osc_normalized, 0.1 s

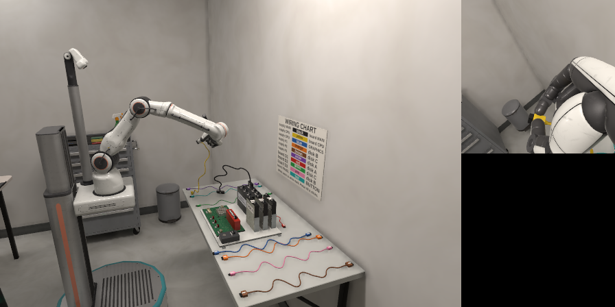R 603 69 376, -53 68 -51, 79 62 0, 0, tips 22 52 155, 26 79 158, 9 64 89, -14 61 79, -31 59 72. Base. Camera 197 -1598 814, 33 90 -29, 94 -34 -1

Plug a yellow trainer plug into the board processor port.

[-0.005, 0.068, 0.111, 0.058, 0.029, -0.107, 1.00, 0.000, 0.000, 0.000, 0.000, 0.000, 0.000, 0.000, 0.000, 0.000, 0.000, 0.000, 0.000, 0.000, 0.000, 0.000, 0.000, 0.000, 0.000]
